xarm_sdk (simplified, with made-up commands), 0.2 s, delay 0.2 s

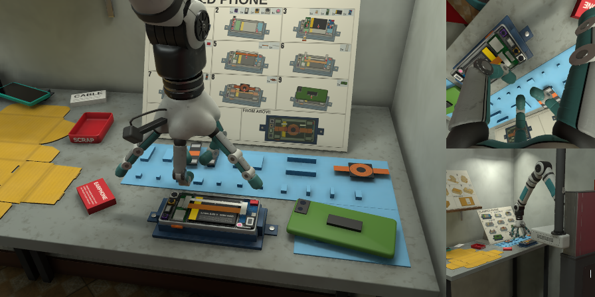R 554 13 60, 0 0 -100, 97 24 0, 35, tips 0 -26 133, 112 -37 129, 15 20 133, -15 20 132, -113 -37 129. Base. Camera 81 -281 485, 74 37 -57, 42 -91 -4
arm.set_servo_cartesian([554.1, 12.8, 59.9, -179.9, 0.1, 104.1])
arm.set_gripper_position(187)
arm.move_thumb(0.0, -25.7, 132.5)
arm.move_index(112.4, -36.8, 129.1)
arm.move_middle(14.9, 20.2, 132.7)
arm.move_ring(-15.0, 20.4, 132.2)
arm.move_little(-112.8, -36.8, 128.8)
base.move(0.0, 0.0, 0.0)

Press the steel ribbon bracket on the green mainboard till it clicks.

arm.set_servo_cartesian([554.5, 12.8, 55.2, -179.9, 0.2, 104.1])
arm.set_gripper_position(354)
arm.move_thumb(0.0, -43.4, 145.2)
arm.move_index(112.4, -36.9, 129.0)
arm.move_middle(23.6, 32.4, 143.3)
arm.move_ring(-24.7, 33.6, 144.7)
arm.move_little(-112.9, -36.9, 128.8)
base.move(-0.1, 0.0, 0.0)
